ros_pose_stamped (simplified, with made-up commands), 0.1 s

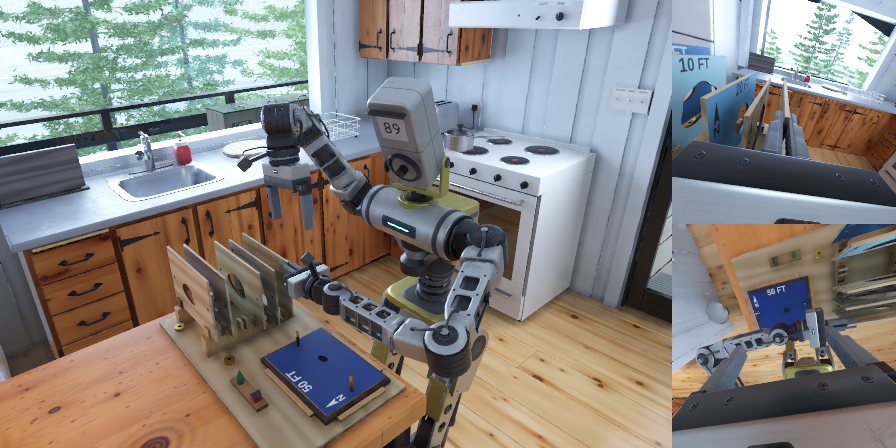R 427 -12 392, 3 14 -99, 0 -99 -14, 110. L 360 -163 188, 0 -100 0, -100 0 1, 6. Base. Camera 927 770 802, -56 -71 -42, -77 63 -3
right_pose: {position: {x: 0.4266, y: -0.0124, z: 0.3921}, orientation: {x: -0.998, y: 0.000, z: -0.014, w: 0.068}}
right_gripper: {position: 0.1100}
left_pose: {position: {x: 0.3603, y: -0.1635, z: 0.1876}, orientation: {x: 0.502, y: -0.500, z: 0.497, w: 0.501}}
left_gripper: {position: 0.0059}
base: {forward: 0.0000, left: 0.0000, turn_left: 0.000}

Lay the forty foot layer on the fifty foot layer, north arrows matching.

right_pose: {position: {x: 0.4262, y: -0.0123, z: 0.3923}, orientation: {x: -0.998, y: 0.000, z: -0.014, w: 0.068}}
left_pose: {position: {x: 0.3593, y: -0.1637, z: 0.2226}, orientation: {x: 0.502, y: -0.499, z: 0.497, w: 0.502}}
left_gripper: {position: 0.0000}
base: {forward: 0.0001, left: 0.0000, turn_left: 0.000}
